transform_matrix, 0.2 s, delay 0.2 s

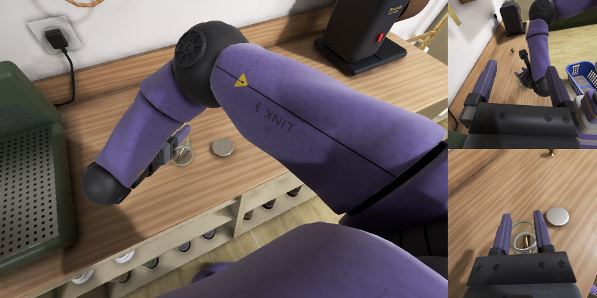R 393 -72 111, 57 -74 -35, -79 -62 1, 30. L 318 141 334, 9 -99 -7, -94 -6 -34, 68. Camera 102 -29 460, 48 -25 -84, -46 -89 0
right matrix: 0.225 -0.787 0.574 0.393 -0.273 -0.617 -0.739 -0.072 0.936 0.009 -0.353 0.111; gripper: 0.030
left matrix: -0.333 -0.939 0.089 0.318 -0.095 -0.061 -0.994 0.141 0.938 -0.340 -0.068 0.334; gripper: 0.068

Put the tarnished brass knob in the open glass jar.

right matrix: 0.389 -0.699 0.600 0.419 -0.339 -0.714 -0.613 -0.153 0.857 0.035 -0.514 0.124; gripper: 0.054
left matrix: -0.334 -0.938 0.089 0.318 -0.096 -0.061 -0.994 0.141 0.938 -0.340 -0.070 0.334
